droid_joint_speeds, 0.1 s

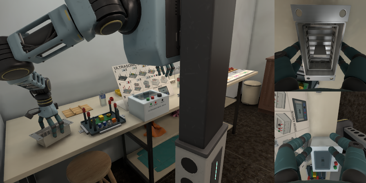R joints 59 103 -83 138 77 -70 -131, 285 -361 201, 0 0 -100, -98 20 0, 40, tips 18 -28 131, 19 29 131, -19 28 131, -19 -28 131. L joints 60 49 -91 78 75 -63 -138, 486 297 47, 0 0 -100, 99 15 0, 75, tips 19 46 131, 19 -45 131, -19 -46 131, -19 45 131. Torso joints 824. Base. Camera -298 525 453, 65 -69 -32, -74 -67 -7

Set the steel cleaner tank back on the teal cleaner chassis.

[0.00, 0.00, 0.00, 0.00, 0.00, 0.00, 0.00, 0.64, 0.000, 0.000, 0.000, 0.000, 0.000, 0.000, 0.000, 0.000, 0.000, 0.000, 0.000, 0.000, 0.03, 0.04, 0.01, 0.08, 0.00, -0.05, 0.03, 0.47, 0.000, 0.000, 0.000, 0.000, 0.000, 0.000, 0.000, 0.000, 0.000, 0.000, 0.000, 0.000, 0.000, 0.000, 0.000, 0.00]
